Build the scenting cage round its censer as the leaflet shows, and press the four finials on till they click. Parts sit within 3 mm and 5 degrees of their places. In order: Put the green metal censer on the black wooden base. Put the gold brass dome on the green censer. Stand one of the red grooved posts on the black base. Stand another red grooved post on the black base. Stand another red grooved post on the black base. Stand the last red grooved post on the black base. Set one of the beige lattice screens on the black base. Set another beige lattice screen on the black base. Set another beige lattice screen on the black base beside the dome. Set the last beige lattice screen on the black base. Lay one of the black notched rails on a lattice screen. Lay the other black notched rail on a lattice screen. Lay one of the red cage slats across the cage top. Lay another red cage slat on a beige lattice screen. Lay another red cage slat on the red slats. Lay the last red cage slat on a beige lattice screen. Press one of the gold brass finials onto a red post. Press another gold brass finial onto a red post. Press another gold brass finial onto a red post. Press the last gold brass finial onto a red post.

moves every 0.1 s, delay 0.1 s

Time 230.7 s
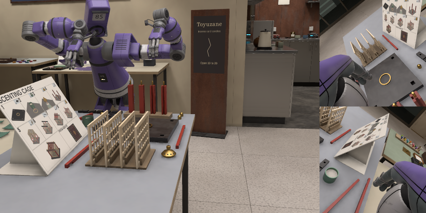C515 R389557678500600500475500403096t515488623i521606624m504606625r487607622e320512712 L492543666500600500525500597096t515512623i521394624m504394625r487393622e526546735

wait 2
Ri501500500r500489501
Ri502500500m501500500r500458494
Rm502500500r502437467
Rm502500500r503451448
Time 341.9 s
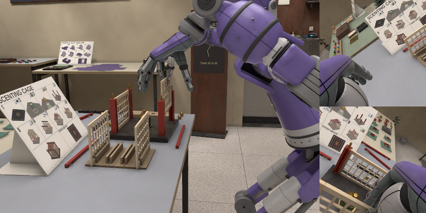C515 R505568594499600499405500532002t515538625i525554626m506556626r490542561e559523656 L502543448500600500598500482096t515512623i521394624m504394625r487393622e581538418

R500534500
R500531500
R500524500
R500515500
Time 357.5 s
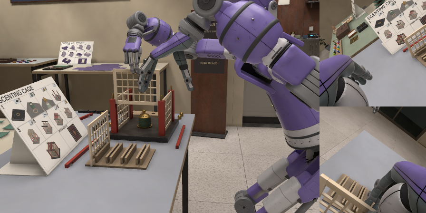C515 R473554574501600496480497402003t515536624i524554625m507553626r490542560e534535631 L502543448500600500598500482096t515512623i521394624m504394625r487393622e581538418

R500535500e506518507
R500537500e505518506
R500537500
R500536500
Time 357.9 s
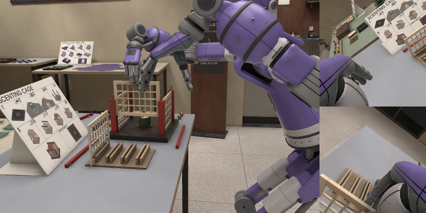C515 R473566574501600496480497402003t515536624i524554625m507553626r490542560e536542633 L502544448500600500598500482096t515512623i521394624m504394625r487393622e581538418

R500534500
R500531500
R500523500
R500515500
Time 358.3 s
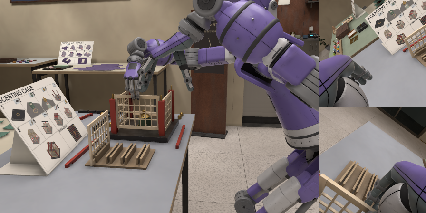C515 R473580574501600497480497402003t515536624i524554625m507553626r490542560e537549633 L502543448500600500598500482096t515512623i521394624m504394625r487393622e581538418

R500507500
hold
Rt500505499
hold
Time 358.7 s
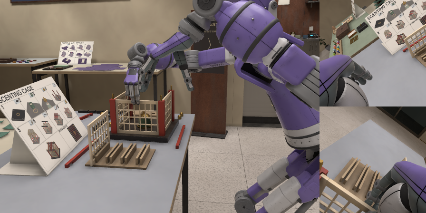C515 R473583574501600497480497402003t515535625i524554625m507553626r490542560e537550633 L502543448500600500598500482096t515512623i521394624m504394625r487393622e581538418

Rt500503500
Rt500501500i500499500m500499500
R500499500t500500499i500501500m500501500
Rt500499499i500502500m500502500
Rt500498500i500502500m500502500
R500500500t500497500i500503500m500503500
Rt500495500i500506500m500507500r500500501
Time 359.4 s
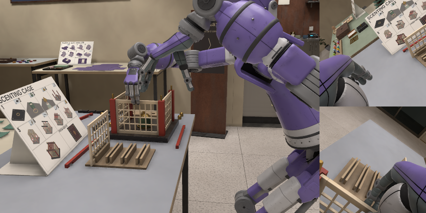C515 R473582574501600497480497402007t515534624i524556625m507556626r490542560e537550633 L502543448500600500598500482096t515512623i521394624m504394625r487393622e581538418

Rt500493500i500509500m500511500r500499503
Rt500495500m500508500r500499504
Rr500499504
Ri500502500
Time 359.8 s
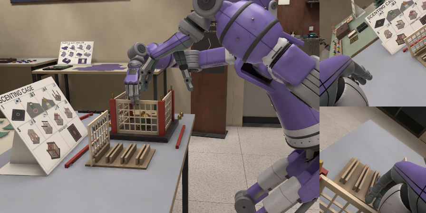C515 R473582574501600497480497402023t515527624i524565625m507566626r490541564e537550633 L502543448500600500598500482096t515512623i521394624m504394625r487393622e581538418

hold
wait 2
R500498500
R500490500
R500481498501501501500
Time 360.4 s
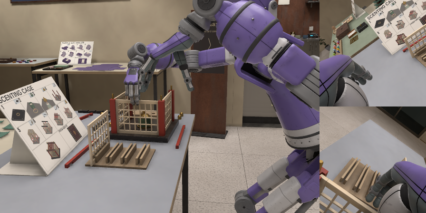C515 R473582574501600497480497402024t515527624i524566625m507566626r490540566e537549633 L502543448500600500598500482096t515512623i521394624m504394625r487393622e581538418

R499477493502505501500
R498478489503510500500e497484499
R496486484502514500500e497487498
R495493480501517501500
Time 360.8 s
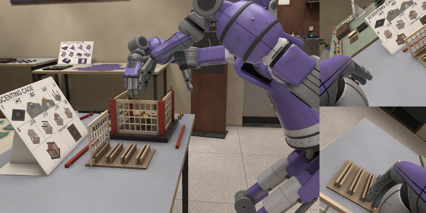C515 R472573570500600500468500405024t515527624i524566625m507566626r490540566e536544633 L502543448500600500598500482096t515512623i521394624m504394625r487393622e581538418

R495500477500519500500
R495501477500520500500
R495503477500520500500
R495503478500520500500
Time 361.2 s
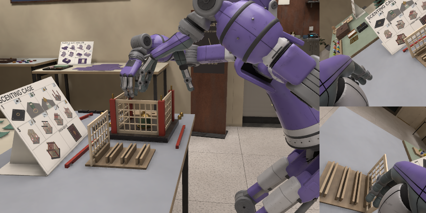C515 R470573562500600500446500416024t515527624i524566625m507566626r490540566e534543630 L502544448500600500598500482096t515512623i521394624m504394625r487393622e581538418

R496503478499520500500
R495502478499520501500
R495502477500520501500
R495503477500520500500e491493482
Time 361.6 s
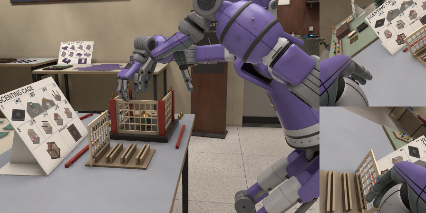C515 R467574552500600500422500437024t515527624i524566625m507566626r490540566e531542625 L502543448500600500598500482096t515512623i521394624m504394625r487393622e581538418

R495503477500520500500
R495503478500520500500
R495503478500520500500
R495503478500520501500
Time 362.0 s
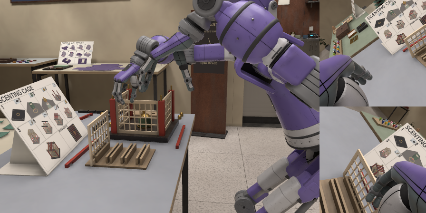C515 R466575544500600500409500458024t515527624i524566625m507566626r490540566e527540615 L502543448500600500598500482096t515512623i521394624m504394625r487393622e581538418

R495502477500520501500
R495503478500520500500
R495503478500520500500
R496503477500520500500
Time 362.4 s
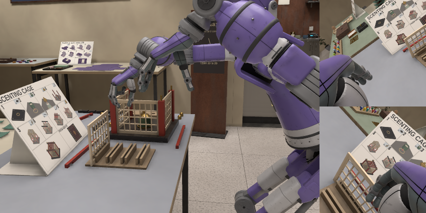C515 R463576535500600499401500486024t515527624i524566625m507566626r490540566e524539602 L502543448500600500598500482096t515512623i521394624m504394625r487393622e581538418

R496503478501519500500e498489464
R496503479501518501500e499484464
R496501483500514501500e501489472
R498501489500510500500e502497480
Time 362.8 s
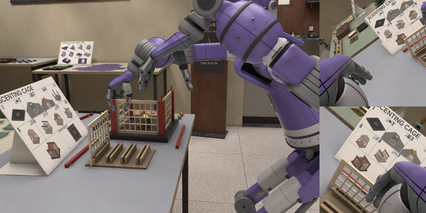C515 R461578525500600500401500513024t515527624i524566625m507566626r490540566e523535588 L502544448500600500598500482096t515512623i521394624m504394625r487393622e581538418

Re501500489
hold
R500500500
hold
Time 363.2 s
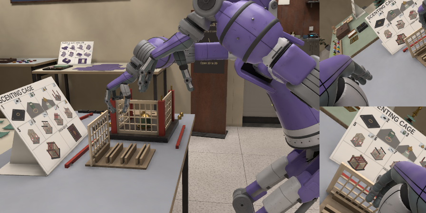C515 R461578524500600500402500518024t515527624i524566625m507566626r490540566e523535585 L502544448500600500598500482096t515512623i521394624m504394625r487393622e581538418

R500500499 B501500500
B510499500
B525498501
B539498501
B546498501
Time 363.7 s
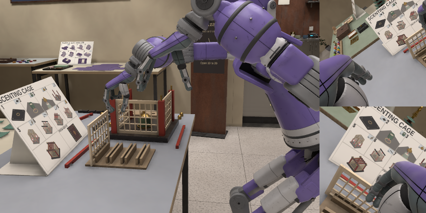C515 R456577525500600500402500518024t515527624i524566625m507566626r490540566e515535587 L497543449499600500598501482096t515512623i521394624m504394625r487393622e573538420

B540498501
B526499501
hold
hold
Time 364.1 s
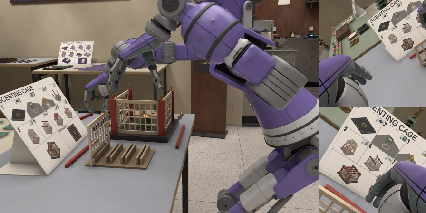C515 R440578528501600500402501518024t515527624i524566625m507566626r490540566e503535590 L481544453500600500598500482096t515512623i521394624m504394625r487393622e561538422

R503498499
hold
hold
hold
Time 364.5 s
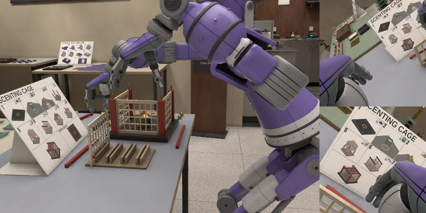C515 R441578528500600500402500517024t515527624i524566625m507566626r490540566e504535589 L483544452500600500598500482096t515512623i521394624m504394625r487393622e562538422

hold
R500508501
R500517502500501500500
R500522502
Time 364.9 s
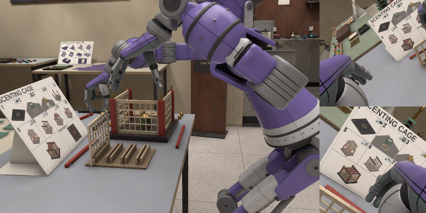C515 R441581528500600500402500518024t515527624i524566625m507566626r490540566e504537590 L483543452500600500598500482096t515512623i521394624m504394625r487393622e562538422

R500519500t500503500i500497500m500496500
R500512500t500505500i500495500m500494500
R500506500t500505500i500495500m500494500
Rt500504500i500495500m500494499
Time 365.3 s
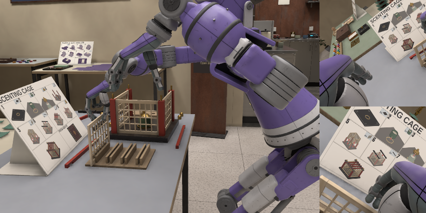C515 R441586528500600500402500518017t515530624i524563625m507562626r490540566e504540590 L483543452500600500598500482096t515512623i521394624m504394625r487393622e562538422

Rt500504500i500495500m500494499
Rt500504500i500495500m500494500
Rt500504500i500495500m500495500
Rt500505500i500495500m500495500
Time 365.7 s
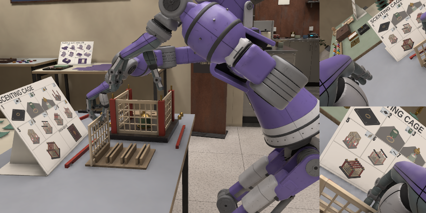C515 R441586528500600500402500518005t515535625i524556626m507554626r490540566e504540590 L483543452500600500598500482096t515512623i521394624m504394625r487393622e562538422

Rt500499500i500494500m499500500
Rt501504498i499499499m499497498
Rt501506498r500500498
Rt501508498i499499499m500496499r500500497
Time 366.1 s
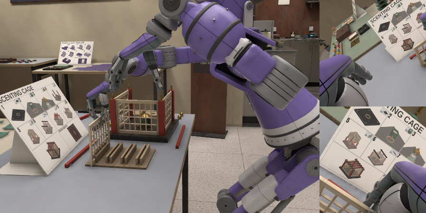C515 R441586528500600500402500518003t515535624i523554625m506553625r490540565e504540590 L483543452500600500598500482096t515512623i521394624m504394625r487393622e562538422

hold
R500498500t500506499r500501498
R500490500r500501498
R500478500
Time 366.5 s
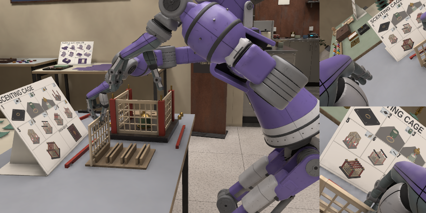C515 R441585528500600500402500518003t515536625i523554626m506553626r490541562e504539590 L483544452500600500598500482096t515512623i521394624m504394625r487393622e562538422

R500463500e500473501
R500454500e501464500
R500448500e503458498
R501448499e505461495 Le499501500
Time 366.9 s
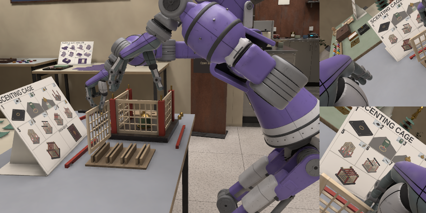C515 R441571528500600500402500518003t515536625i523554626m506553626r490541561e504526589 L483543452500600500598500482096t515512623i521394624m504394625r487393622e562538422

R500445500e507463494
R501446501e509464494
R502447505500498500500e509465498
R504448510500495500500e510465506
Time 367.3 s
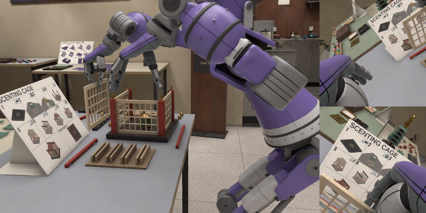C515 R442546529500600500401500517002t515536625i523554626m506553626r490541561e507511587 L483543452500600500598500482096t515512623i521394624m504394625r487393622e562538422

R508454520500491500500e509469523
R512458530500487500500
R516471538500484500500
R518481543500481500500
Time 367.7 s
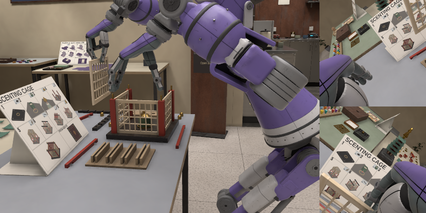C515 R446530537500600500400500504002t515536625i523554626m506553626r490541561e511502601 L483543452500600500598500482096t515512623i521394624m504394625r487393622e562538422

R519490546500479499500
R519496546500479499500
R519500546500480499500
R519501545500480499500
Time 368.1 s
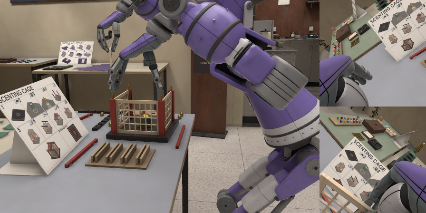C515 R455526558499600500404499472002t515536625i523554626m506553626r490541561e515506625 L483543452500600500598500482096t515512623i521394624m504394625r487393622e562538422

R519501546500480499500
R519501545500480499500
R519501545500479499500e521516539
R518501544500479499500t499506498e522513534
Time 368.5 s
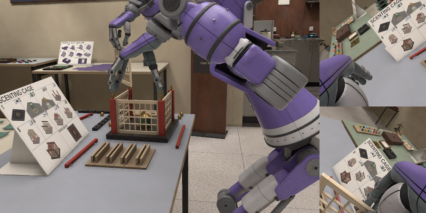C515 R462526574499600500414499450002t515536625i524554626m506553626r490541561e523513643 L483543452500600500598500482096t515512623i521394624m504394625r487393622e562538422

R519501546500479499500
R518501545500480499500
R519500546500480499500
R518500545500480499500
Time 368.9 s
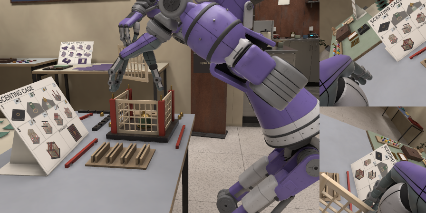C515 R471526592499600500432499427002t515536625i523554626m506553626r490541561e533519654 L483543452500600500598500482096t515512623i521394624m504394625r487393622e562538422

R519501545501480499500e520508518
R519501546501479499500e520505516
R519502545500480499500e517504513
R518504543500481499500
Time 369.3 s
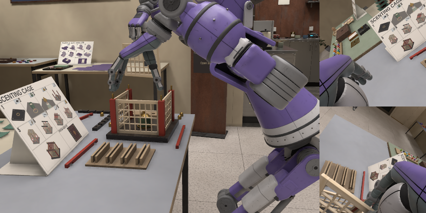C515 R480526612499600500459499409002t515536625i523554626m506553626r490541561e541522661 L483544452500600500598500482096t515512623i521394624m504394625r487393622e562538422

R517512536502484500500
R515521527503487501500
R510525515503492501500
R506523507502496501500
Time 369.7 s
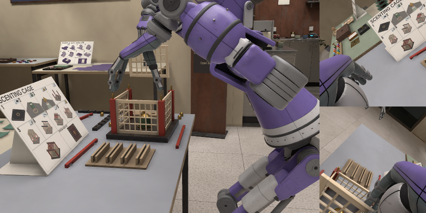C515 R486532623498600502476501403002t515536625i523554626m506553626r490541561e547526665 L483543452500600500598500482096t515512623i521394624m504394625r487393622e562538422

R503514501
R501506500
hold
hold
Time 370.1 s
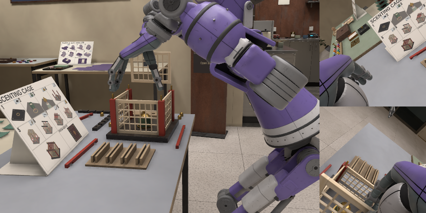C515 R487537624497600503478502403002t515536625i523554626m506553626r490541561e549528666 L483543452500600500598500482096t515512623i521394624m504394625r487393622e562538422

R500500500499500501500
R500501501498499502500
R500501501498499502500
R500501501498499502500
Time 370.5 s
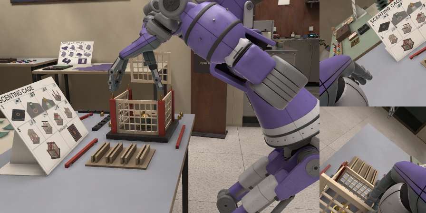C515 R487537624495600501478500402002t515536625i523554626m506553626r490541561e549529666 L483543452500600500598500482096t515512623i521394624m504394625r487393622e562538422

R500501501497499502500
R501502501497498502500
R501506500
R500511500
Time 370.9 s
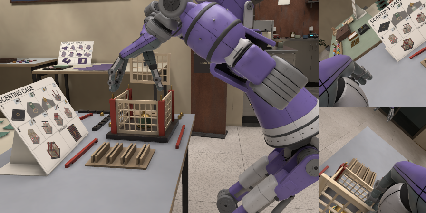C515 R487538624492600498481496402002t515536625i523554626m506553626r490541561e551530667 L483543452500600500598500482096t515512623i521394624m504394625r487393622e562538422

R499513500
R498511501
Rt499506498m500495497
R499502500
